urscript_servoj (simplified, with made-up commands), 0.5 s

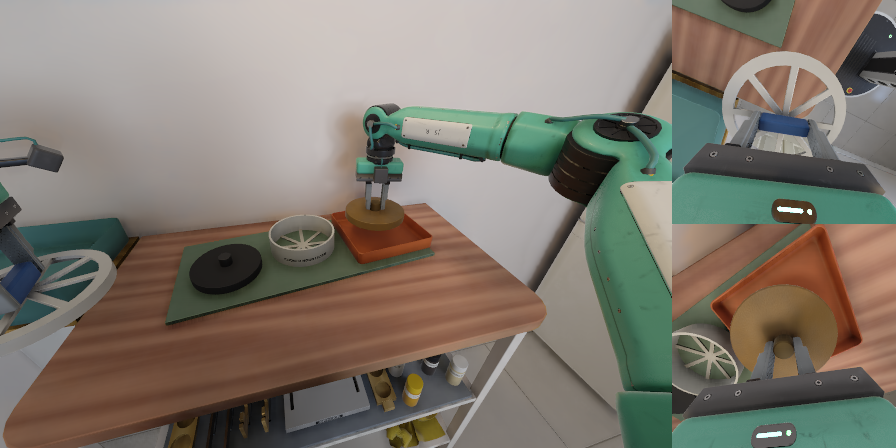R joints 117 32 -114 71 -66 90 -133, 704 -251 114, 0 0 -100, -22 -98 0, 28. L joints 150 60 -125 114 -58 96 154, 454 328 189, 0 -1 -100, -96 -29 0, 66. Torso joints 462. Base. Camera 143 -19 419, 83 -18 -52, -21 -98 0
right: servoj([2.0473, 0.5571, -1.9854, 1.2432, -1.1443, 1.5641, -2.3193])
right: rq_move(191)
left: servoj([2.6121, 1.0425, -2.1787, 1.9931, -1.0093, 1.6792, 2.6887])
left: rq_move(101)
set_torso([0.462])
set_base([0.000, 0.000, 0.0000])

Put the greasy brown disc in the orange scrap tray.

right: servoj([2.0295, 0.5888, -1.9940, 1.2602, -1.1660, 1.5443, -2.3344])
right: rq_move(255)
left: servoj([2.6122, 1.0432, -2.1790, 1.9942, -1.0100, 1.6790, 2.6892])
left: rq_move(123)
set_base([0.000, 0.000, -0.0003])
